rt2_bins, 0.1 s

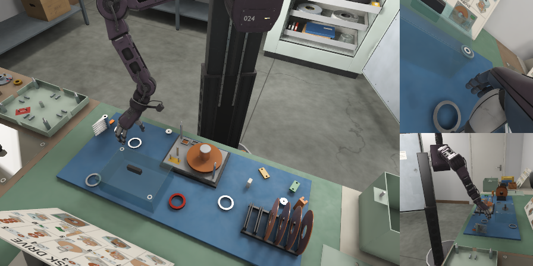R 283 -460 64, 0 0 -100, 60 -80 0, 78, tips 13 -6 104, 17 85 105, 3 85 105, -10 86 103, -23 83 88. Base. Camera 944 -337 799, -66 13 -74, 14 99 5

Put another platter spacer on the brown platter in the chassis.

0 129 128 121 128 128 128 44 127 129 128 128 126 128 128 130 128 128 130 127 128 127 129 128 128 128
